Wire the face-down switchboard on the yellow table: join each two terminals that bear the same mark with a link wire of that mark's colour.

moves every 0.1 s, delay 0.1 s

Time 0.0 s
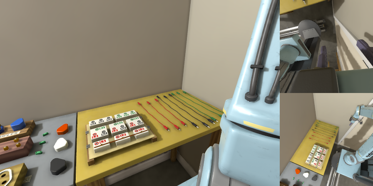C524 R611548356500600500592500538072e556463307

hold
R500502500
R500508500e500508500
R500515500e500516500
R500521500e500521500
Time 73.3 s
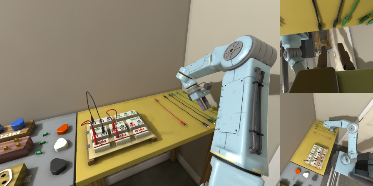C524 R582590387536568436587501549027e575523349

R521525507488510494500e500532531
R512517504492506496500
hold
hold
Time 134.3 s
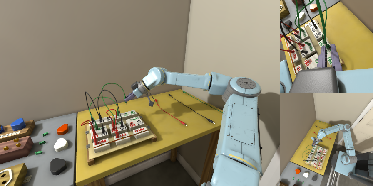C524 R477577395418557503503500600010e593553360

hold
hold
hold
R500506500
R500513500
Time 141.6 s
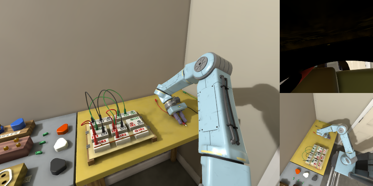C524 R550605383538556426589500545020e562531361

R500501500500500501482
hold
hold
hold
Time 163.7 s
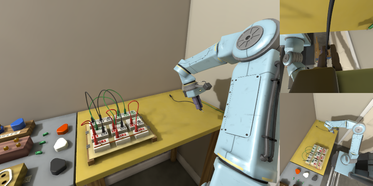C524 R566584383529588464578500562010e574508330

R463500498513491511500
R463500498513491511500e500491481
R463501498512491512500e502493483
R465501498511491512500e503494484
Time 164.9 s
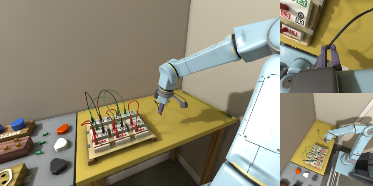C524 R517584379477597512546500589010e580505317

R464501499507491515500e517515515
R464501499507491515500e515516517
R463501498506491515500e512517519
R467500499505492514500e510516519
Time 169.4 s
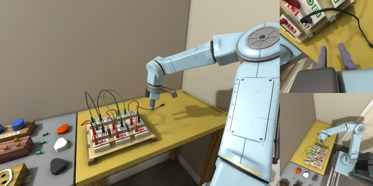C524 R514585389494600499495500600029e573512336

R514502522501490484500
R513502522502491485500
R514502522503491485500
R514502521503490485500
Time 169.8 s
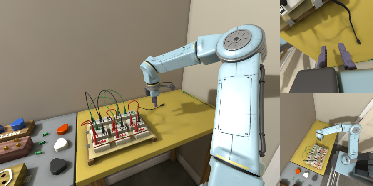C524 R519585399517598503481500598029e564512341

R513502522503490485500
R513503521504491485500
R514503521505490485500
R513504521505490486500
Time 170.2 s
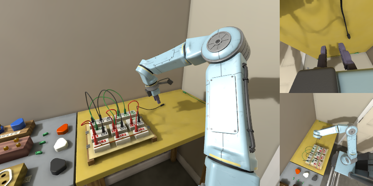C524 R525586409538592513467500594029e556513345

R513505521506490486500e492505509
R513506522507490486500
R513508520507491486500
R511509518506491487500
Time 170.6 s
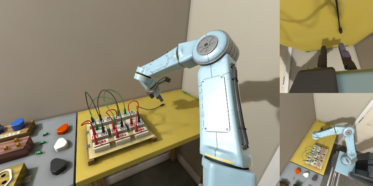C524 R531588418553580528453500589029e552515349

R506506511504494492500
R502501503
hold
hold
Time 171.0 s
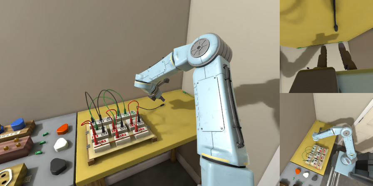C524 R533590422558573536448500585029e551516350

R502512511503497495491
R504523522506493490500
R506528524507492489500e493520522
R507524518507494490500e496518519
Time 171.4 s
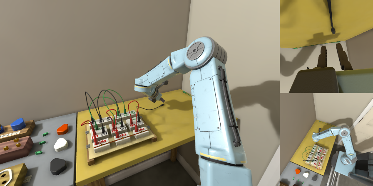C524 R534597428562565544442500582020e548521356

R504521510504496494500
R501516504502498497500
R501508500501499499500
R501503500
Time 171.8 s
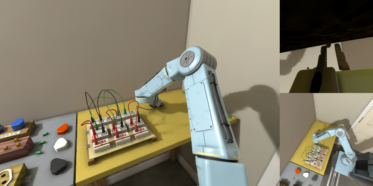C524 R535605432565557550438500579020e547526360

hold
R500501500500500500490
R500501500500500500490
R500501500500500500482
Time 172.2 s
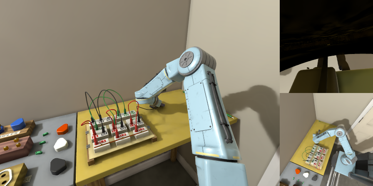C524 R535605432564557551438500578014e547526360

hold
hold
hold
hold
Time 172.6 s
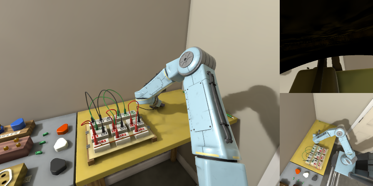C524 R535605432564557551438500578010e547526360

hold
R496485497497498504500
R491468495494496507500
R488455493492494510500e514476473
R486453494490492512500e516478472
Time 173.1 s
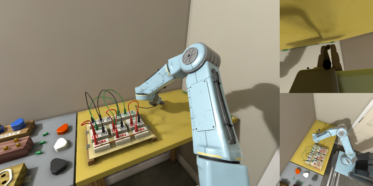C524 R533596431558564550435500576010e551518353

R486451493489492513500e513480473
R484449493488492513500e510483477
R484450492488492512500e507487482
R482453491487492512500
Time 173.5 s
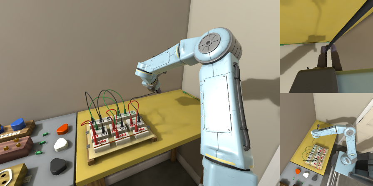C524 R526574427539581544426500567010e555511343

R474457488487491512500
R468465484487492511500
R461477480486492510500
R456487477486492509500e489504508
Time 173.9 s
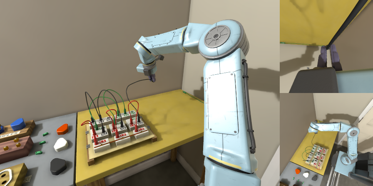C524 R514557420520593529418500557010e552509341

R453495476486492509500
R453500476485492509500
R453502476485492508500
R453502476485492508500
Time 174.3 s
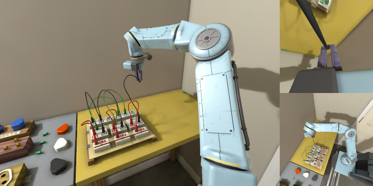C524 R494555409505599509411500546010e545512346

R453501475485492508500e482513518
R454501475485492507500
R455505476485492506500
R454511477484491506500
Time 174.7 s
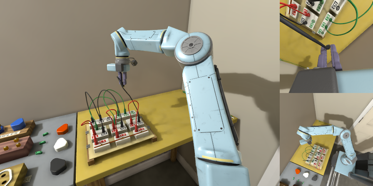C524 R474555397495599486406500534010e536517353

R462524481484492506500
R471537485484492505500
R483545491484492505500e496535529
R493547496485493504500e501537528
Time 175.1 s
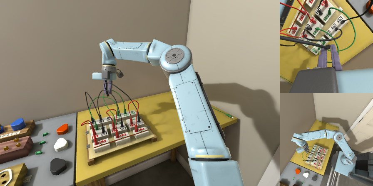C524 R459567389492592461402500521010e529529363

R499543499487494503500
R500534500490495502500
R500519500494497501500
R500507500
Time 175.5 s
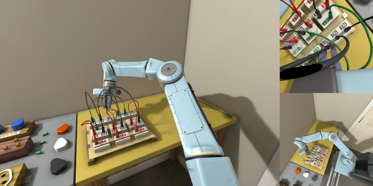C524 R458584388493583445401500513010e528541371

hold
hold
hold
hold
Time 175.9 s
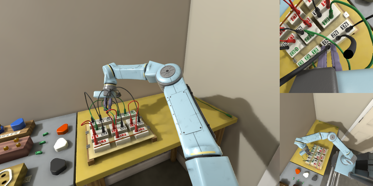C524 R458585388493583444401500513010e528541371

R500505500
R500511500
R500513500
R500513500
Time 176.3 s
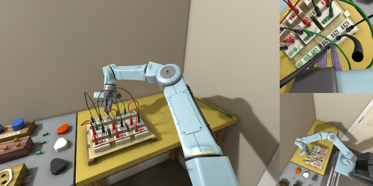C524 R458588388493583444401500513010e529542372

R501512500
R501511500
R500511500500500500500
R500513500
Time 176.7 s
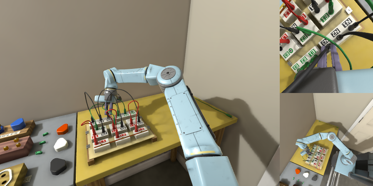C524 R458591388492582444401500513010e530544373

R500512500
hold
R500504500
R500500500
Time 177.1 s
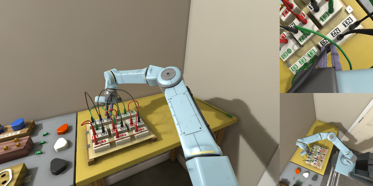C524 R458593388493582443401500513010e529544373

R500499500
R500498500
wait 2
R501500500
R501502500500500500511
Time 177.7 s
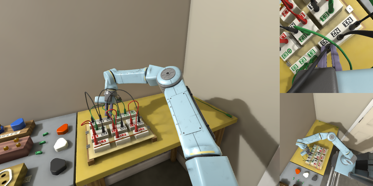C524 R458593388493582444401500513010e530544372

hold
hold
hold
R501499500
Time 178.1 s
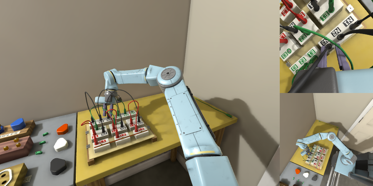C524 R458593388493582444401500513021e530544373

R504490505503500500500
R508480511506501499500
R510472513510502498500e504480489
R511470512513503498500e507476486
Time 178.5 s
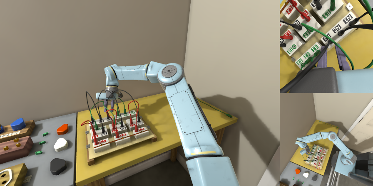C524 R461585392493587451401500514021e531538370

R511468510514503497500e505474483
R510467509514502497500
R510467507514502497500
R512466505514503497500
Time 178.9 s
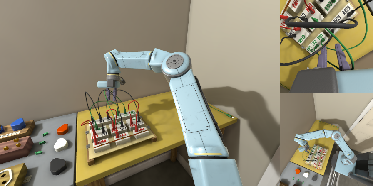C524 R466571396495596471402500518021e533527362

R517464505512508496500
R524464505510513497500
R535473502510516497500
R542486499509516496505e531478473
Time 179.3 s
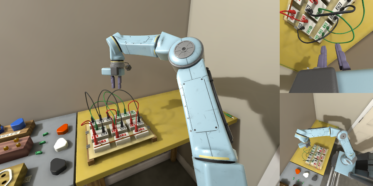C524 R476557398496599489406500535021e540515350

R545495498508515495500e531481473
R548499497508516495500e529481469
R548501495509516494500e525482467
R547503497508516494500
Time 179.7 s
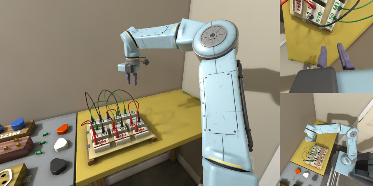C524 R497556397502600503417500556026e553507338

R546507497507515494500
R547510496507516493500
R546511496507516492500
R544512497506515492500
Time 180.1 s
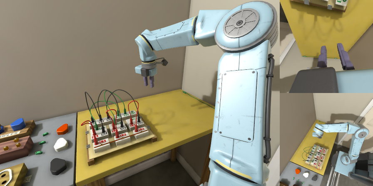C524 R517559397513598512433500574026e558501325

R546513497506515492500e504493482
R545513497505515491500e504495485
R545513496505516491500e501496489
R545513497504516491500
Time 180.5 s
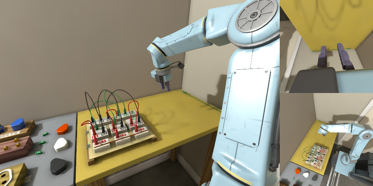C524 R537565396529594515453500588026e560498318

R545513496504516491500
R544513497503515490500
R545513496502516490500
R544513497502516490500e508504507
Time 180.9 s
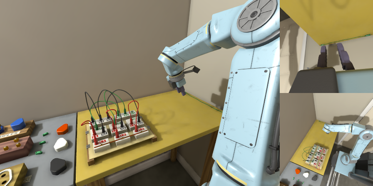C524 R557571395545589511476500597026e561498318

R544513496501515490500e510506510
R544513497501515490500e510508512
R545513497500515490500e511509514
R544513497500515490500e512511516
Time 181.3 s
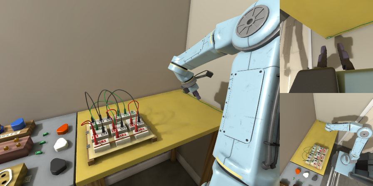C524 R577577394559581501499500600026e565502323

R545514497499516489500
R544514497498516489500
R544513497498516490500
R543514497497515491500
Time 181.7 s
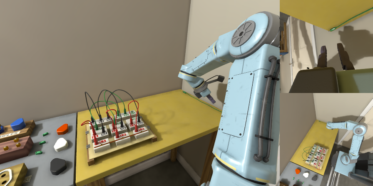C524 R597583394569570483524500597026e570508331

R540520498496515491500e517523525
R536526498496515491500e518527528
R530529498496514491500e514528528
R521528499496512492500e510527526
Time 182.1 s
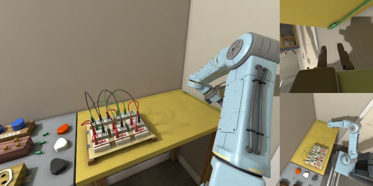C524 R613593393572559463545500589026e577519344

R511518500498507496500
hold
R500500499
hold
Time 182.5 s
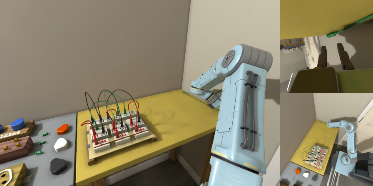C524 R616598393571556458551500586026e578523348

R501502500500500500504
R505509501
R509516501500501500500
R507517501
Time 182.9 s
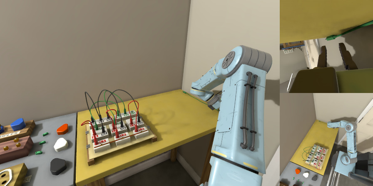C524 R618602393571556457552500586030e580526349

R503513501
R501507500
hold
hold
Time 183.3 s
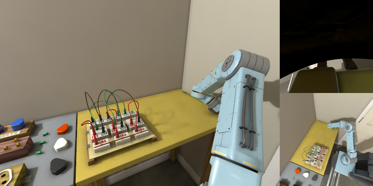C524 R619605394571556457552500586030e581528350

R500502500500500500469
hold
hold
hold
hold
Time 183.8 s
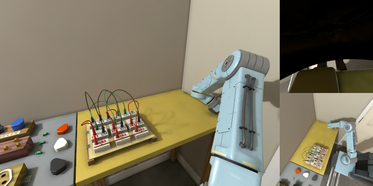C524 R619605394571556457552499586011e581528351

hold
R500502499
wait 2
R496485500502497504500
R491468500504494508500
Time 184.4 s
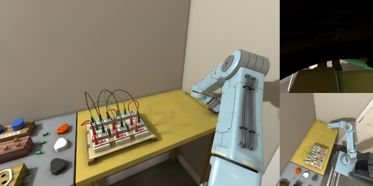C524 R619605394571556458551500586010e580526349

R483458500506491511500e495468466
R476462502506489513500
R467468503507489514500
R459478504506489514500
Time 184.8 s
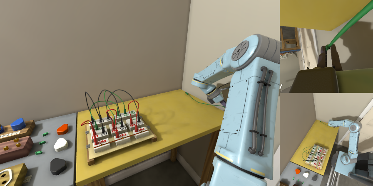C524 R610588394565571473538500592010e577512334

R454489505505488515500
R451496504505488515500e496489483
R452500504504489515500e500493487
R451501505503489516500e500494490
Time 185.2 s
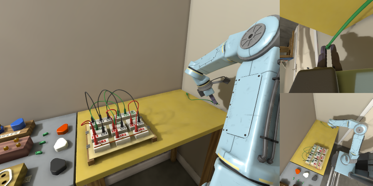C524 R590583395551585489521500598010e575507326

R450501505503489516500e500496493
R452502504502489516500e502499495
R451501505501488516500e504502499
R451501505501488516500e505504503
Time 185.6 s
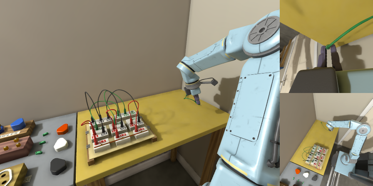C524 R568584396531595499503500600010e575506324

R451501505500489516500e507506506
R452501505499489515500e508509511
R450502505498488516500
R451501504498489516500
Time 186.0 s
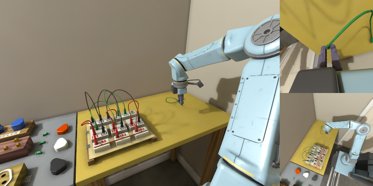C524 R546584398508600501485500599010e578509329

R451501505497489516500
R451501504496489515500
R450502501496488515500e505520526
R451501497496488515500e505521526
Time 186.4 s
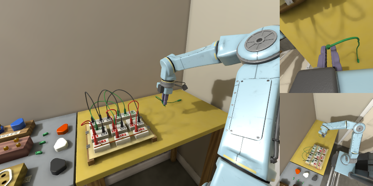C524 R524584398485599495468500595010e579516339

R453502491495489515500e503520524
R453502486494489514500e501520523
R456502479493489514500
R458503475492489514500
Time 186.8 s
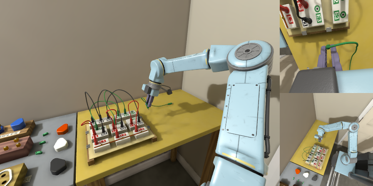C524 R503585393467593482452500587010e579525349

R463503475493489512500
R469502478494491510500
R482501486496495506500
R495501496
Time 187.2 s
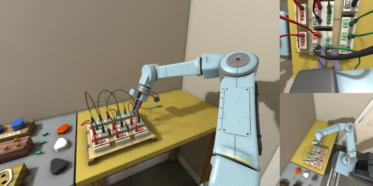C524 R489586382456584467439500579009e578531355

hold
hold
hold
hold
